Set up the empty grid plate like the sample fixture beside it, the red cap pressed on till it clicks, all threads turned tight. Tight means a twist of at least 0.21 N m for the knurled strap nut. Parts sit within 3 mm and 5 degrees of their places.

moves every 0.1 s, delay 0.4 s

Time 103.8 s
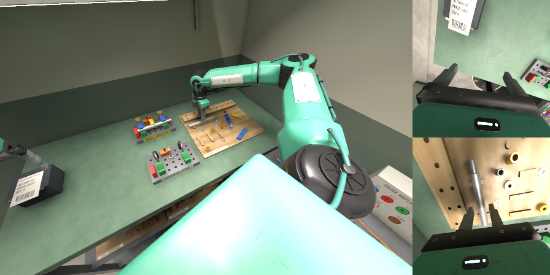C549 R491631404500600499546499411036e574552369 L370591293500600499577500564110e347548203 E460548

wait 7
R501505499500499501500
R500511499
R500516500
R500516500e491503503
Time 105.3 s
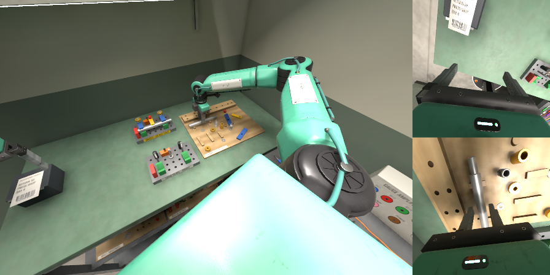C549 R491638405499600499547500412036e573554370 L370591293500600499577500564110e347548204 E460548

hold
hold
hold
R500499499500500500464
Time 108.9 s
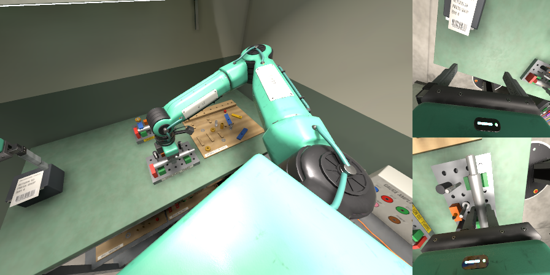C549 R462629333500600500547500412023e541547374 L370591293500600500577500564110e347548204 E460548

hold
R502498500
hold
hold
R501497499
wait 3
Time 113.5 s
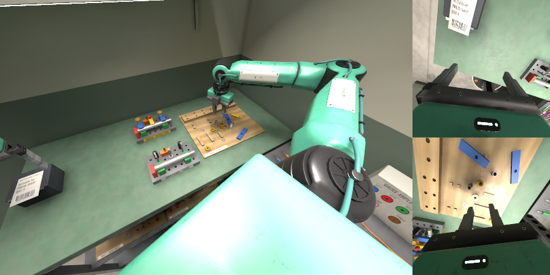C549 R517615392499600500584500445036e603553354 L370591293500600500577500564110e347547204 E460548

R500505498500500500500
hold
hold
hold
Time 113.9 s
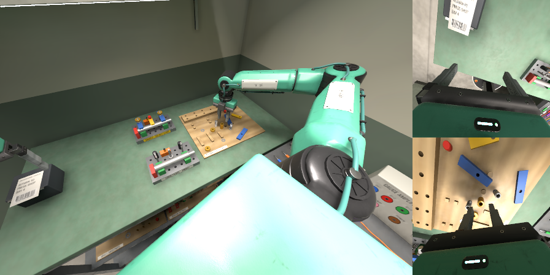C549 R521628396500600500585500447036e603554354 L370591293500600499577500564110e347548204 E460548

hold
R499498498
hold
hold
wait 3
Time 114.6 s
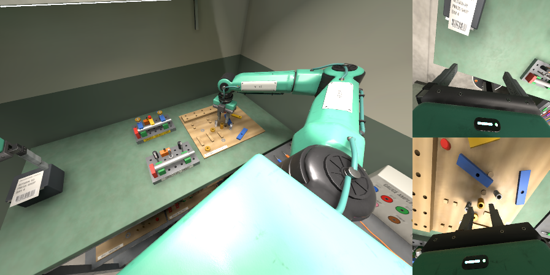C549 R521629396500600500585500447036e602554355 L370591293500600499577500564110e347548204 E460548

hold
R499505498500500500496
R499512498
R500518499
R500519499
R500514499
R500508499
R500503499
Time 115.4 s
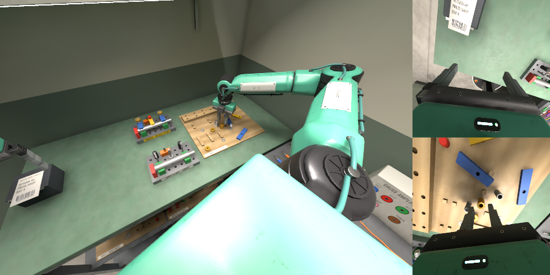C549 R521632396500600500585500447032e601555356 L370591293500600499577500564110e347548204 E460548

hold
hold
hold
hold
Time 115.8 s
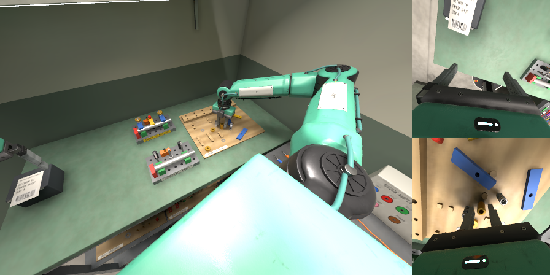C549 R521638396500600500585500447032e601556356 L370591293500600499577500564110e347548204 E460548

R500499499500500500468
hold
hold
hold
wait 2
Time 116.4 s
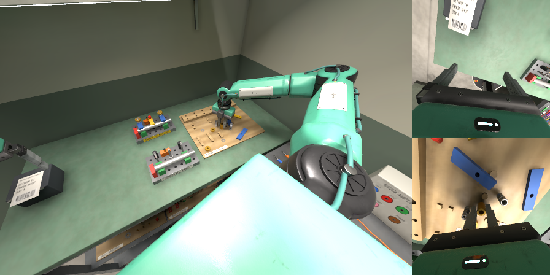C549 R521638396500600499585500447018e600556356 L370591293500600499577500564110e347548204 E460548

R500494498
R500485498
R498471497
R495458495
R490454491500498500500
R484456486500496500500
R479463481500492500500e488487507
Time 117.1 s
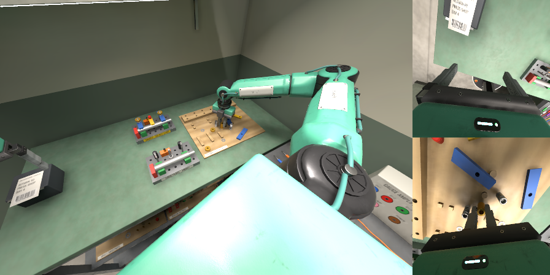C549 R520634396500600500585500447018e602555355 L370591293500600499577500564110e347548204 E460548

R474473478500486500500e486487509
R470482475500482500500
R466490471500481500500
R463495468500482500500
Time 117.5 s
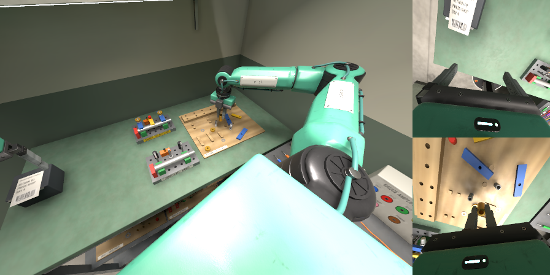C549 R515617392500600500587500451018e600551356 L370591293500600499577500564110e347548204 E460548

R462498467500482500500
R461499466499481500500e463490517
R460499466499481501500e460490516
R460498467500482501500e459489514
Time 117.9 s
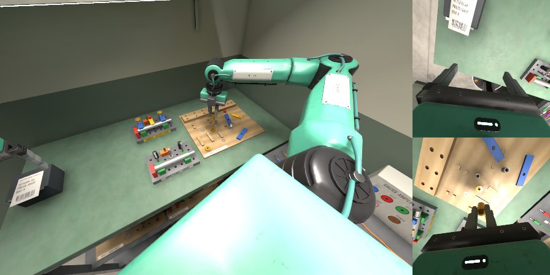C549 R502610381500600500597500474018e592548361 L370591293500600499577500564110e347548204 E460548

R461499466500482501500
R462498466500482500500
R463499467500481500500
R465501470500481500500
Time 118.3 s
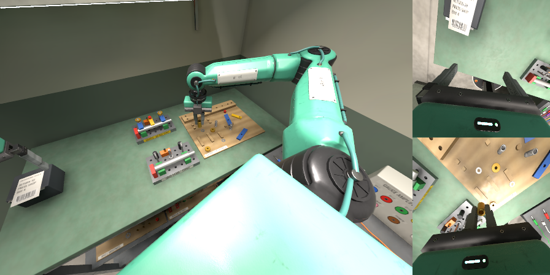C549 R486611368500600500600500501018e576544368 L370591293500600499577500564110e347548204 E460548

R469502473500482501500e459496505
R472503476500485501500e462496503
R475506478500489500500
R481510483500493500500
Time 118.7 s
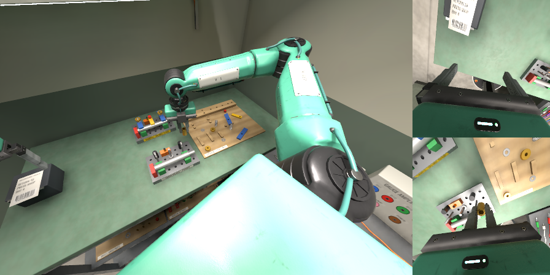C549 R470610354500600500596500527018e558541372 L370590293500600499577500564110e347547204 E460548

R489512490
R496509496
hold
R501500499
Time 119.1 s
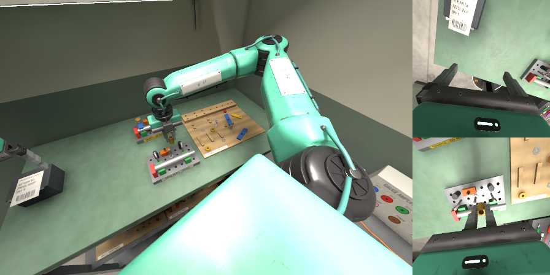C549 R458613345501600500589500546018e544541373 L370591293500600500577500564110e347548204 E460548

hold
R501499499
hold
hold
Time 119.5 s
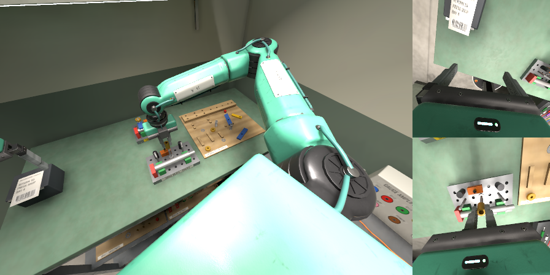C549 R456616343500600500588500547018e542542373 L370591293500600499577500564110e347548204 E460548

R502499500
hold
R502500500
hold
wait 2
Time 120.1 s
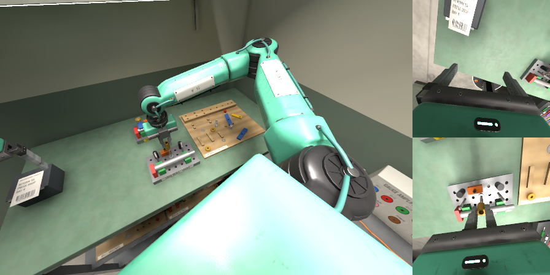C549 R457616343500600500588500547018e543542374 L370591293500600500577500564110e347548204 E460548

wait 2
R500503499
R500507499
R500508499
R500506500
R501507500
